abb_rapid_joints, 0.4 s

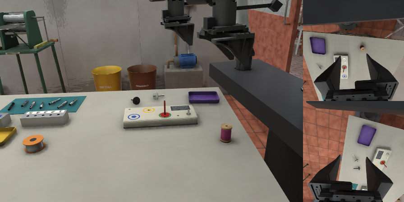R joints 14 11 84 85 90 15, 325 -226 212, -1 -1 -100, 3 100 -1, 75. L joints 43 18 76 88 91 44, 268 70 210, -2 3 -100, -3 100 3, 75. Camera 580 699 388, -10 -91 -40, -99 14 -5
T_ROB_R: MoveAbsJ [13.5,11.1,84.4,85.4,90.5,15.4], vmax, fine, tool0;
T_ROB_R: g_MoveTo 75.0;
T_ROB_L: MoveAbsJ [42.5,17.9,76.4,87.9,90.6,44.5], vmax, fine, tool0;
T_ROB_L: g_MoveTo 75.0;

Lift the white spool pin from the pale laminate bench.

T_ROB_R: MoveAbsJ [13.5,10.1,87.1,81.1,90.3,13.1], vmax, fine, tool0;
T_ROB_R: g_MoveTo 28.3;
